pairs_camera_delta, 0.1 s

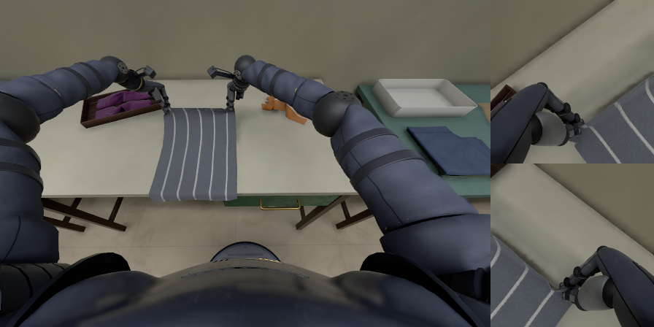R -63 -246 712, -16 64 75, -19 -76 62, 0, tips 15 40 125, 25 46 124, 6 51 127, -10 43 56, -22 42 51. L -340 -244 711, 18 64 75, -14 77 -62, 0, tips 14 -42 125, 24 -47 125, 7 -49 126, -10 -43 56, -22 -42 51. Base. Head 0 57. Camera 1404, 0 -54 -84

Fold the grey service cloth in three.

R: position x=+0 y=-6 z=+11 rotation rx=+3.5 ry=-0.1 rz=+0.7 thumb thumb_x=+4 thumb_y=+32 thumb_z=-15 index index_x=-7 index_y=-12 index_z=-6 middle middle_x=-2 middle_y=-17 middle_z=-10 ring ring_x=+0 ring_y=+0 ring_z=+0 little little_x=+1 little_y=-1 little_z=+1 | L: position x=+0 y=-5 z=+11 rotation rx=+3.0 ry=-1.0 rz=-0.6 grip=+1 thumb thumb_x=+4 thumb_y=-31 thumb_z=-15 index index_x=-5 index_y=+12 index_z=-6 middle middle_x=-3 middle_y=+16 middle_z=-9 ring ring_x=+0 ring_y=+0 ring_z=+0 little little_x=+1 little_y=+1 little_z=+0 | base forward=+0 left=+0 turn_left=+0.0
